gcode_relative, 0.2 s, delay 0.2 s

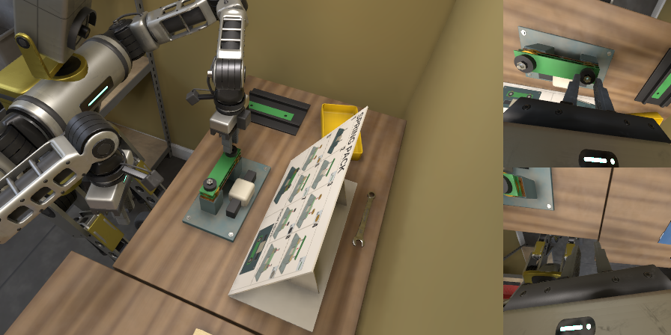R 329 -233 195, 0 0 -100, 30 -95 0, 25. L 423 62 134, 0 0 -100, 4 100 0, 26. Base. Camera 686 -518 823, -21 59 -78, 93 36 2

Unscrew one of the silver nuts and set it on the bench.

T2 G91 G1 X0.0 Y0.0 Z-0.6 A0.0 B0.0 C0.0 S0.2
